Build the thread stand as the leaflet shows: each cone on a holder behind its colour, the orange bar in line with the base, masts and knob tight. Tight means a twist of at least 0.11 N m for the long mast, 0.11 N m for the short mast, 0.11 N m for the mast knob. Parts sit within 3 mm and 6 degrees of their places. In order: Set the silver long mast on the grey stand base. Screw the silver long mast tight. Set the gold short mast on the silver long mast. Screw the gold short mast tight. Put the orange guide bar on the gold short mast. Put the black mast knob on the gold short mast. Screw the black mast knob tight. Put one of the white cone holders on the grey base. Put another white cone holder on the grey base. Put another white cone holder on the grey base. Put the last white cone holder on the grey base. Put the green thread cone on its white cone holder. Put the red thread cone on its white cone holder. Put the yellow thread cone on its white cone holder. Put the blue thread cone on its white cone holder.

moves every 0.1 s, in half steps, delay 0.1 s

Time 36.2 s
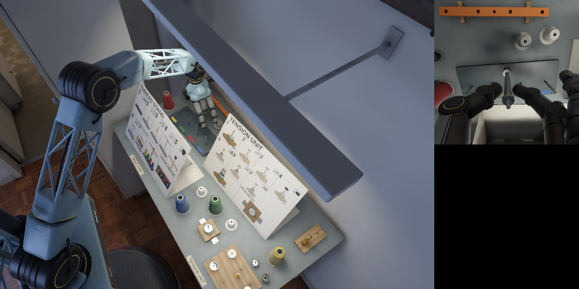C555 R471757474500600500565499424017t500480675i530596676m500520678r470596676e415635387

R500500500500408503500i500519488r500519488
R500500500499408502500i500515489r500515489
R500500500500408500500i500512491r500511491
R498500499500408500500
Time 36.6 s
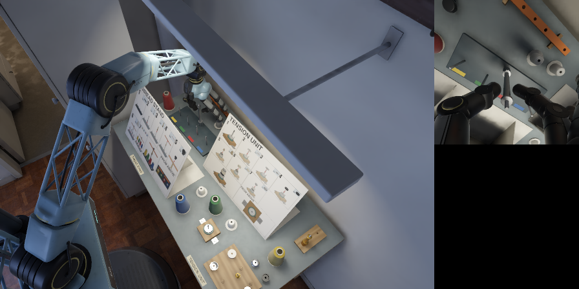C555 R471757474500600500597500474019t500478675i530616664m500520678r470616664e421635385

R500500497500406500500r500504496
R500500500500406500500i500501499r500502498
R500500500500408500500
R500500500499408502500
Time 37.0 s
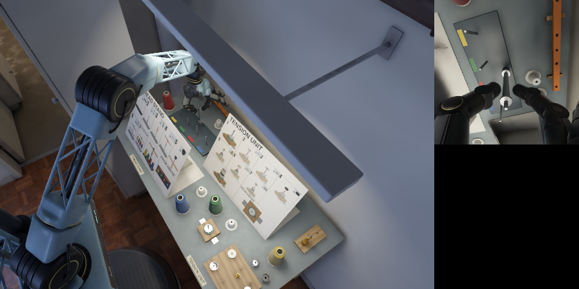C555 R471757474501600500587500549019t500478675i530624658m500520678r470624657e428635380

R500500500499408502500i500502498
R501500498500408500500
R498498499500408500500
R498498499500406500500
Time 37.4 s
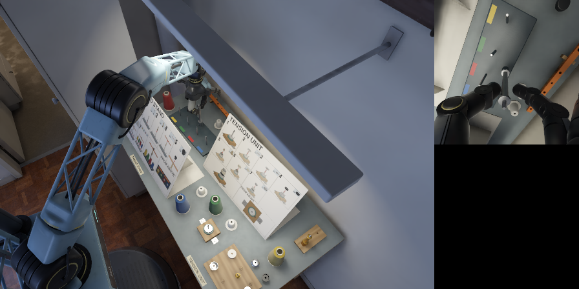C555 R471757474501600500536500593019t500478675i530623659m500520678r470624657e435637377

R502500501500406500500
R501502498499408502500
R500500500499408502500
R500500500500408500500e539514481
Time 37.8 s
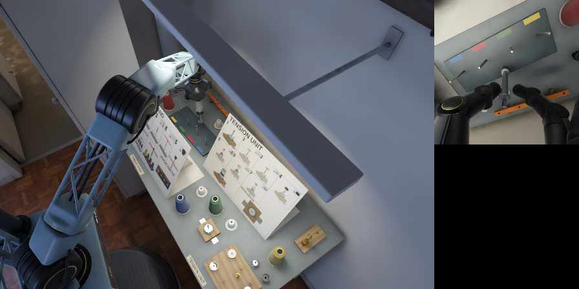C555 R471757474500600500477500597019t500478675i530623659m500520678r470624657e440638374

R500500500500408500500
R500500497500408500500
R498502499500408500500
R500500500500408500500
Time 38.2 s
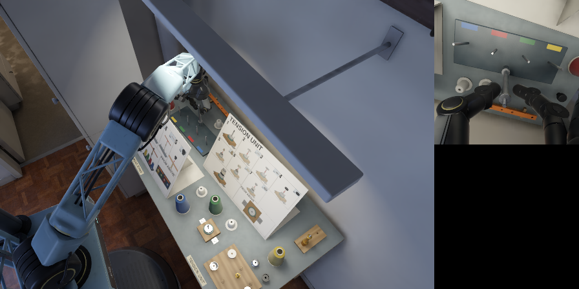C555 R471757474500600500416500554019t500478675i530623659m500520678r470624657e449642370

R500500500499408502500
R500500500499406502500
R500500500500406500500
R498500499500414500500
